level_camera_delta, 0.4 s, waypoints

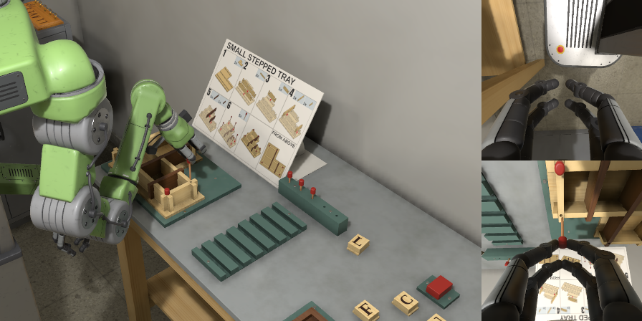R -126 1021 1363, 37 88 31, -64 0 77, 8, tips 18 -10 147, 18 14 146, -18 5 145, -18 -5 145. L -490 1350 1347, 0 100 0, -82 0 -57, 9, tips 18 13 147, 18 -12 146, -18 -12 147, -18 13 146. Base. Camera 1980, 0 61 79, 100 0 0

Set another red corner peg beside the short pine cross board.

R500502500500500500492t500516493i501475488m500482490r500518490 L500500500500500500501t500500500i500500500m500500500r500500501 B500501500
